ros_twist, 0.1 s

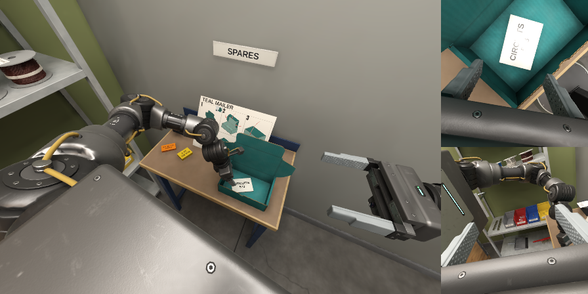R 337 -58 512, -21 97 -7, 97 21 -11, 110. L 466 197 119, 25 -25 -94, -78 -63 -3, 87. Base. Camera 116 40 772, 54 34 -77, 53 -85 0

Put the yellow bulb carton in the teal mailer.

right_twist: {linear: {x: -0.001, y: 0.003, z: 0.000}, angular: {x: 0.00, y: 0.00, z: 0.00}}
right_gripper: {position: 0.110}
left_twist: {linear: {x: -0.064, y: 0.230, z: 0.018}, angular: {x: -0.21, y: -0.23, z: 0.34}}
left_gripper: {position: 0.084}
cmd_vel: {linear: {x: 0.000, y: 0.000}, angular: {z: 0.00}}
